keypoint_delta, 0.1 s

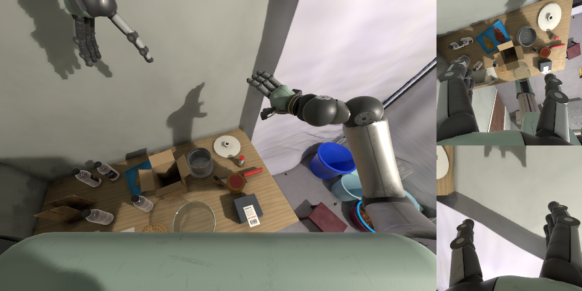R 164 344 480, -41 38 83, -45 -87 18, 126, tips 0 -75 145, 23 74 147, 0 74 147, -23 74 147. L -264 179 419, 0 100 0, 100 0 0, 126, tips 0 76 145, 23 -74 147, 0 -74 147, -23 -74 147. Base. Head 0 54. Camera 850, 0 82 58, 100 0 0

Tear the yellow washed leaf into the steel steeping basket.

R507519499466509475553497530t500500500m500500500r500500500 L500500500500500501500501501 B500500500
